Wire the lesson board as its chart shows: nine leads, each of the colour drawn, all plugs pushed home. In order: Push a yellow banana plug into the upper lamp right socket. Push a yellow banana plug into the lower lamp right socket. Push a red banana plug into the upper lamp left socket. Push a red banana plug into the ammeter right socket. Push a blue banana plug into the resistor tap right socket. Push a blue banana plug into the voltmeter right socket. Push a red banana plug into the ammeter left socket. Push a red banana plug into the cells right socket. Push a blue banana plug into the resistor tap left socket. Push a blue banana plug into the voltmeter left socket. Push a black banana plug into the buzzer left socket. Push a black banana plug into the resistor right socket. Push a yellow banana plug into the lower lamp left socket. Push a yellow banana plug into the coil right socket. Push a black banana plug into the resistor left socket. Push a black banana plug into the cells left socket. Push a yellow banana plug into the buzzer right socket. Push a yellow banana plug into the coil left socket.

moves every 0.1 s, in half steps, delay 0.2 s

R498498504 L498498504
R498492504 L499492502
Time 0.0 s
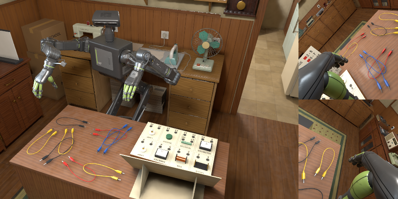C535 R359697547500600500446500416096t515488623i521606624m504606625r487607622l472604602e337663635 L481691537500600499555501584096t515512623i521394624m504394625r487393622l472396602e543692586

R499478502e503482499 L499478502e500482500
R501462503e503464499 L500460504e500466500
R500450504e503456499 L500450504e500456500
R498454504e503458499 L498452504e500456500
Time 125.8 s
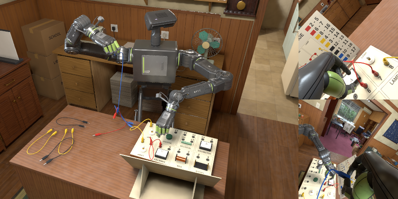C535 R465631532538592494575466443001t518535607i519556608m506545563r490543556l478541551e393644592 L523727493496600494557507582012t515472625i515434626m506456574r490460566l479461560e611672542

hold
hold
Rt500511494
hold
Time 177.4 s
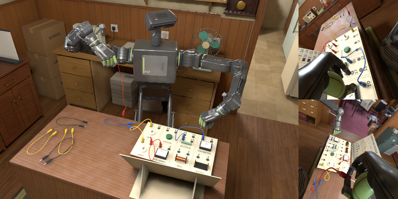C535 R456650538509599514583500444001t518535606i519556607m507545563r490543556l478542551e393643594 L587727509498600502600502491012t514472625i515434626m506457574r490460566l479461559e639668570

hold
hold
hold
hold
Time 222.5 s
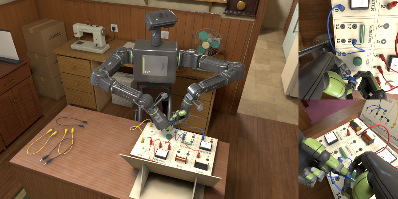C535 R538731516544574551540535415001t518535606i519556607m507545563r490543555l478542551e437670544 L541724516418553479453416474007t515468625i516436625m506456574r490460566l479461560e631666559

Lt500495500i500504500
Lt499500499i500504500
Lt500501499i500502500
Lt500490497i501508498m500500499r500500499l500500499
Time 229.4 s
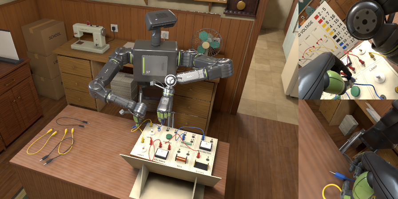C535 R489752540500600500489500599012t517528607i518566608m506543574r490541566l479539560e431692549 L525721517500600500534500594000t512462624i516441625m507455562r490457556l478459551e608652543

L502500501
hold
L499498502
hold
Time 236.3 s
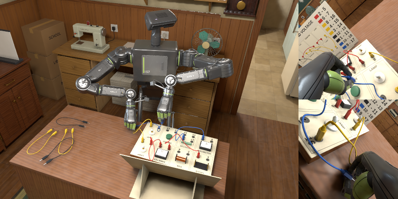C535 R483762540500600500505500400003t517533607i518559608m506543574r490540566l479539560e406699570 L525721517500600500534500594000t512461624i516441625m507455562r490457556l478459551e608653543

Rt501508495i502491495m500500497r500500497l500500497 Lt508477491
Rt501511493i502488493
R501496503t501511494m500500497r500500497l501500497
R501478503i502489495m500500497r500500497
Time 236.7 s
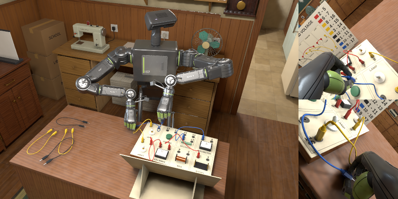C535 R483762541500600500505500400000t518535605i519557607m506543572r490540564l479539558e406699570 L525721517500600500534500594000t513462624i516441625m507455562r490457556l478459551e608653543

R499456502m500500497l501501498
R500440500m500500497r500500497l500501498 Lt503477490
R502438501
R502460501t501511495i502488493m500500497r500501497l500500498
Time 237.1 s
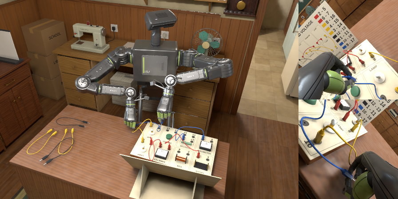C535 R483756541500600500505500400000t518536605i518557608m506543569r490540561l479540555e405696569 L525721517500600500534500594000t515462624i516441625m507455562r490457556l478459551e608653543

hold
Rm500500497r500501498l500501498
R501498503
hold
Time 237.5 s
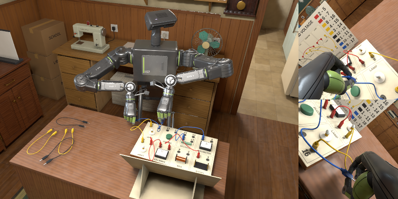C535 R483749541500600500505500400000t517536605i518557608m506543565r490541558l479540553e405694568 L525721517500600500534500594000t514462624i516441625m507455562r490457556l478459551e608653543

Rm500501499r500501499
hold
hold
R508480492502498494500e498480495 L517498496500514500500
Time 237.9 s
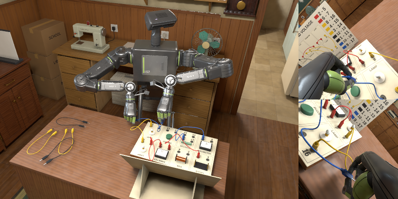C535 R483749541500600500505500400000t517536605i518557608m506544563r490542556l478541551e405694568 L525721517500600500534500594000t514462624i516441625m507455562r490457556l478459551e608653543

R515460485507494490500 L536498492500528500500t502478491
R524450480509490489500 L556498487500542500500
R527450477510488487500 L567500486501552498500e576504557
R526452474511486485500 L568498484498554499500e562494558
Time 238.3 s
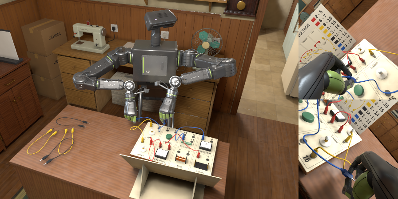C535 R486743538505600505509504401000t517536605i518557608m506544563r490542556l478541551e404688567 L531721515501600500552500585000t513461624i516441625m507455562r490457556l478459551e618654549

R525454474511486485500 L561496485498552499500
R527458473513486486500 L557496483498550499500
R531472468515484485500 L557498483498550499500
R535484465519482482500 L559502484498550499500e533548525
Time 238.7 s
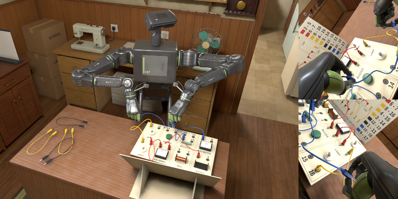C535 R493733532515598515521511403000t517536605i518557608m506544563r490542556l478541551e405682565 L545721511501600499581500559000t512461624i516441625m507455562r490457556l478459551e630655560

R541490461520480480500 L564502484498554499500t505477491e527564518
R546492455522478479500 L573504484498560499500e514554508
R549494452525478478500 L571510483498560499500
R547494453526478481500 L564520484497558501500
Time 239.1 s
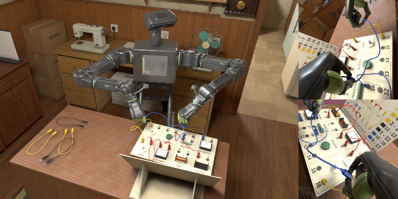C535 R502730524524591533538523410000t517536605i518557608m506544563r490542556l478541551e410682560 L560722507501600497597500522000t512461624i516441625m507455562r490457556l478459551e635666564

R542494459523480482500 L546538489497544501500
R537492466520482485500 L521558496
R529492473516486489500 L504562502499506497500
R525490478513488490500 L498550504
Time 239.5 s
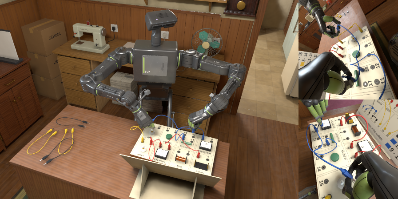C535 R513729515529580553555532422000t517536605i518557608m506544563r490542556l478541551e422686552 L570730504499600496600501492000t512461624i516441625m507455562r490457556l478459551e635672563

R516492487509492493500 L498530504
R506496496
hold
hold
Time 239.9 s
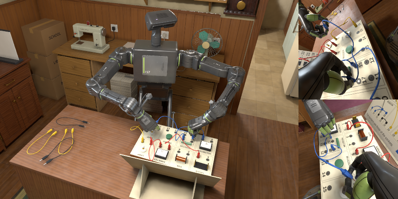C535 R517727511529574561561535429000t517536605i518557608m506544563r490542556l478541551e429688549 L571738504500600496600500491000t512461624i516441625m507455562r490457556l478459551e634675562

hold
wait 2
R496498500
hold
hold
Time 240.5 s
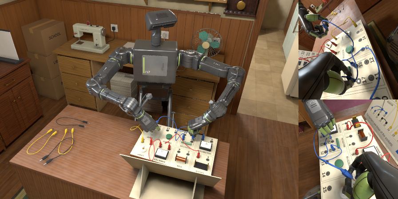C535 R516727511529574560561535428000t517536605i518557608m506544563r490542556l478541551e429688549 L571738504500600496600500491000t512461624i516441625m507455562r490457556l478459551e634675562

hold
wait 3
L500502500513500501500e485498480
L500504500523500501500
L498504499517500501500
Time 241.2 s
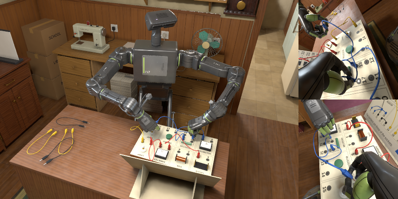C535 R516727511529574560561535428000t517536605i518557608m506544563r490542556l478541551e428688549 L571738504499600500600501491000t512461624i516441625m507455562r490457556l478459551e633674561

L497504501
L497502503
L497502503
L496504500
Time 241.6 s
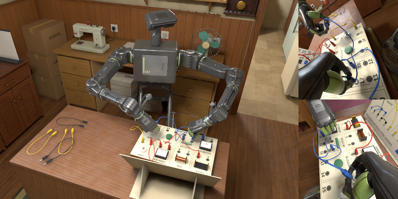C535 R516727511529574560561535428000t517536605i518557608m506544563r490542556l478541551e428688549 L571740504499600507600502491000t512461624i516441625m507455562r490457556l478459551e631675558

L496506500
L497506501
L499506502
hold
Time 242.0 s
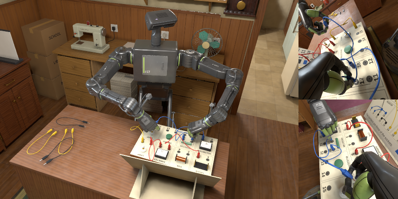C535 R516727511529574560561535428000t517536605i518557608m506544563r490542556l478541551e428688549 L570741504499600507600502491000t512461624i516441625m507455562r490457556l478459551e630676558

L498500504
hold
hold
L497506501
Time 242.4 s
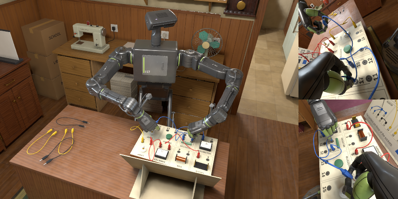C535 R516727511529574560561535428000t517536605i518557608m506544563r490542556l478541551e428688549 L570742504499600507600502491000t512461624i516441625m507455562r490457556l478459551e630676558

L497512501t506476490i504523490
L499516502
L501518503
L501518503
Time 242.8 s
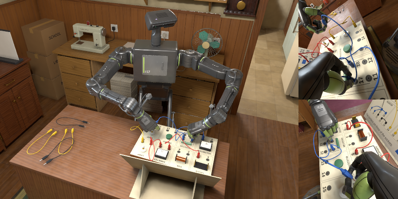C535 R516727511529574560561535428000t517536605i518557608m506544563r490542556l478541551e429688549 L570744504499600507600502491000t513461624i516441625m507455562r490457556l478459551e630677557

L500520504
L500524504
L501526503
hold
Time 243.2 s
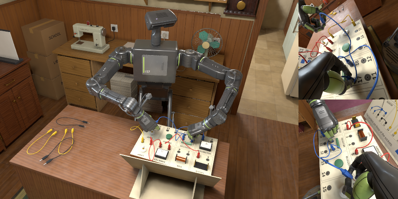C535 R516727511529574560561535428000t517536605i518557608m506544563r490542556l478541551e429688549 L570746504498600507600502491000t513461624i516441625m507455562r490457556l478459551e630678557

hold
hold
hold
hold
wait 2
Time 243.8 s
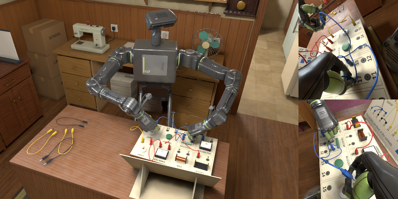C535 R516727511529574560561535428000t517536605i518557608m506544563r490542556l478541551e429688549 L570746504498600507600502492000t513461624i516441625m507455562r490457556l478459551e629678557

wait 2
L500510504
L498502504t505476490m500500501
L498498504t504484494i503516494m500500502r500501502l500501501
L498496504t503498498i501504498m500501504r500502507l501502506
Lt502508500i499495500m500501509r500502506l501502505
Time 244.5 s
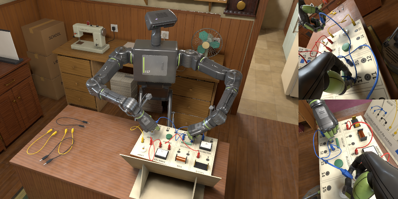C535 R516727511529574560561535428000t517536605i518557608m506544563r490542556l478541551e429688549 L570745504499600507600502491000t513462624i516441625m507455563r490457556l478459551e629678557

Lt502510500i498494500m500501506l500501503
Lt502509501i498494501r500500502l500500502
L499492502t500505500i499497500m500500503r500500502
L499468502t500501500i500499500r500500502e501482498
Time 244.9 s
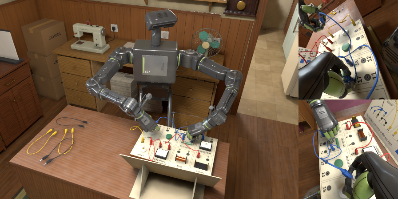C535 R516727511529574560561535428000t517536605i518557608m506544563r490542556l478541551e428688549 L570745504499600507600502491011t515471624i515435625m507456570r490459562l478461556e630678557

L497438501m499500503r500500502l500500502
L492412503497508497500r500500502
L484404506492520492500m500500501
L470430513486538487500
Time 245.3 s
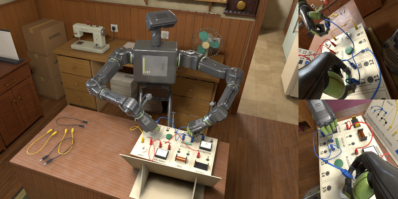C535 R516727511529574560561535428000t517536605i518557608m506544563r490542556l478541551e428688549 L570734504500600506599501489012t515472624i515434625m506457574r490459565l478461559e631673558

L462464518480554480500e468466469
L459480519476560479500
L458482521475560483500
L460484522474560484500
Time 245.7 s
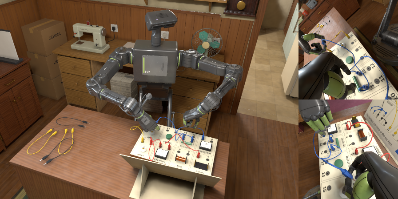C535 R516727511529574560561535428000t517536605i518557608m506544563r490542556l478541551e428688549 L563723506512599489588484455012t515472624i515434625m507457574r490459566l478461559e626666553

L463482521471562487500
L462482523469562491500e486478492
L464482522469560495500
L465482520470560500500
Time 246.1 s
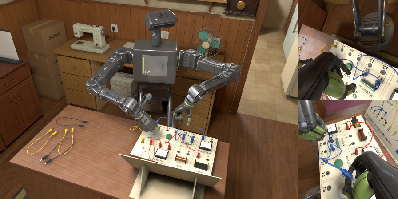C535 R516727511529574560561535428000t517536605i518557608m506544563r490542556l478541551e429688549 L555720510510592462557463426012t515472624i515434625m507457574r490459566l478461559e621662550

L467484521468560504500
L470486520469560506500
L469484517470560509500e513502510
L469484515472560514500e518504514
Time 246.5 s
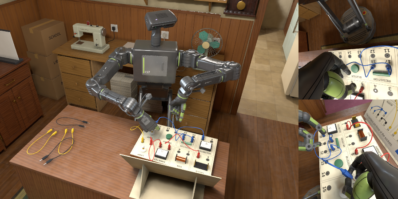C535 R516727511529574560561535428000t517536605i518557608m506544563r490542556l478541551e429688549 L547716513486580441521444420012t515472624i515434625m507457574r490459566l478461559e622661551

L469484515473560517500e524510519
L469486515476560520500
L470488513477560523500
L472490510480556522500
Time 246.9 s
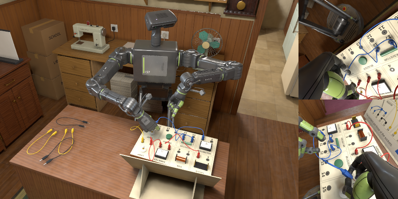C535 R516728511529574560561535428000t517536605i518557608m506544563r490542556l478541551e429688549 L539712516449563441493429430012t515472624i515434625m507457574r490459566l478461559e627663555

L472500510483548519500
L472518510490530513500
L474532509496512505500
L484524506
